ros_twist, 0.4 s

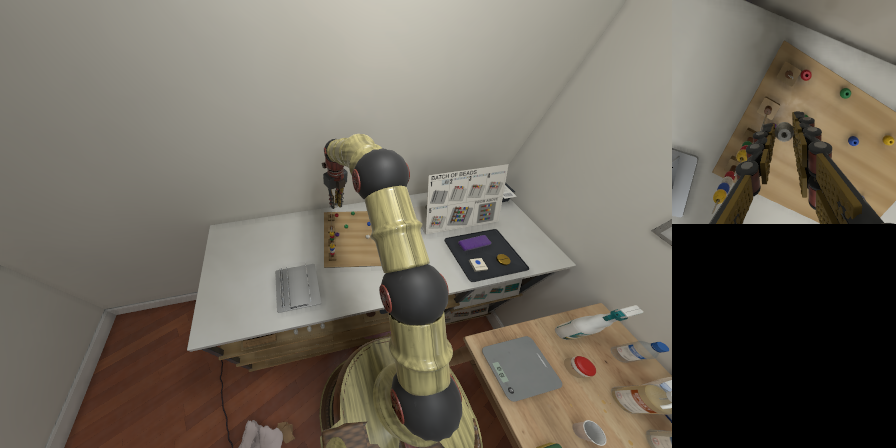R 772 40 1003, 1 0 -100, 41 -91 1, 20. Base. Head -11 51. Camera 57 177 1746, 62 -12 -78, -19 -98 0

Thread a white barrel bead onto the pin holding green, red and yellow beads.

twist: {linear: {x: -0.077, y: 0.022, z: 0.011}, angular: {x: 0.00, y: 0.01, z: 0.72}}
gripper: {position: 0.015}
cmd_vel: {linear: {x: 0.000, y: 0.000}, angular: {z: 0.000}}
head: {pan: 0.00, tilt: 0.00}
